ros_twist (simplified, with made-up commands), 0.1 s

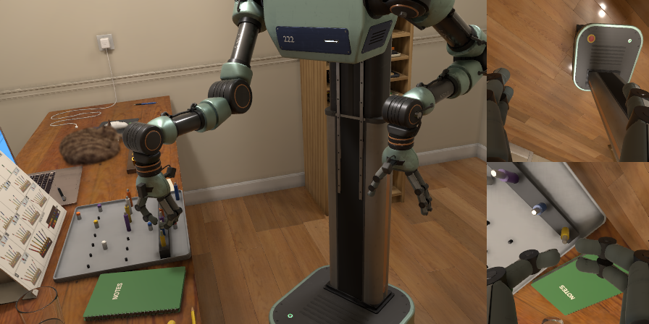R 582 -144 844, 0 0 -100, -26 96 0, 15, tips 0 -17 130, 12 16 131, -12 16 131. L 131 261 840, 0 0 -100, 0 -100 0, 126, tips 0 75 145, 12 -74 147, -12 -74 147. Base. Camera 1104 735 1429, -63 -67 -40, -70 71 -9

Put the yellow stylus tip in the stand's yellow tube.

right_twist: {linear: {x: -0.006, y: -0.019, z: -0.092}, angular: {x: 0.00, y: 0.00, z: 0.00}}
right_gripper: {position: 0.016}
right_thumb: {thumb_x: 0.000, thumb_y: 0.000, thumb_z: 0.000}
right_index: {index_x: 0.000, index_y: 0.000, index_z: 0.000}
right_middle: {middle_x: 0.000, middle_y: 0.000, middle_z: 0.000}
left_twist: {linear: {x: 0.000, y: 0.000, z: 0.000}, angular: {x: 0.00, y: 0.00, z: 0.00}}
left_gripper: {position: 0.126}
left_thumb: {thumb_x: 0.000, thumb_y: 0.000, thumb_z: 0.000}
left_index: {index_x: 0.000, index_y: 0.000, index_z: 0.000}
left_middle: {middle_x: 0.000, middle_y: 0.000, middle_z: 0.000}
cmd_vel: {linear: {x: 0.000, y: 0.000}, angular: {z: 0.00}}
